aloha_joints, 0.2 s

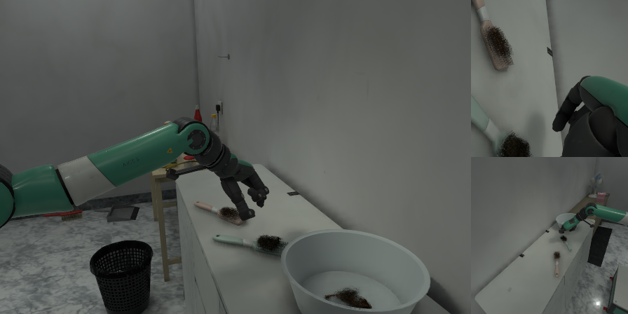R joints -14 14 90 1 -56 -47, 735 148 111, 41 -34 -85, 65 76 1, 26, tips 24 26 134, 25 91 135, 9 54 93. Camera 466 -586 477, 27 92 -28, 96 -29 -3
[-0.240, 0.247, 1.563, 0.014, -0.976, -0.817, 0.22, 0.024, 0.026, 0.134, 0.025, 0.091, 0.135, 0.009, 0.054, 0.093]

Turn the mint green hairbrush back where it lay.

[-0.268, 0.242, 1.540, -0.006, -0.956, -0.791, 0.22, 0.024, 0.026, 0.133, 0.025, 0.091, 0.135, 0.008, 0.054, 0.093]
